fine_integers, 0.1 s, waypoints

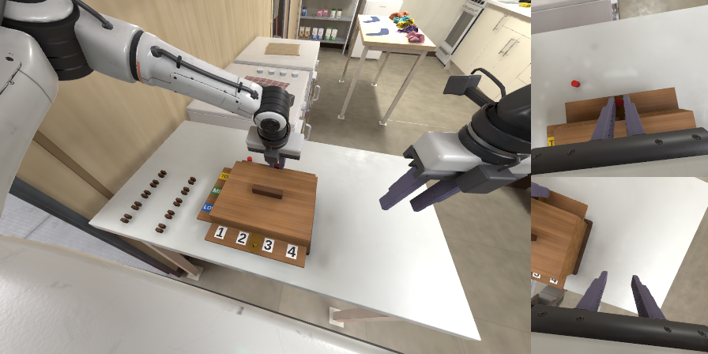R 393 -194 188, 10 2 -100, 21 -98 0, 51. L 523 83 81, 35 -1 -94, 0 -100 0, 17. Base. Head 15 51. Camera 143 20 501, 61 16 -78, 26 -97 0
39324,-19394,18792,-31061,-3245,-1524,5055,52332,8332,8104,30878,-43,5504,1723,0,0,0,2602,8917

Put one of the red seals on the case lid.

39287,-19351,18810,-31061,-3246,-1521,5055,52324,8335,8046,30971,-70,5457,2623,42,2,-7,2420,8898
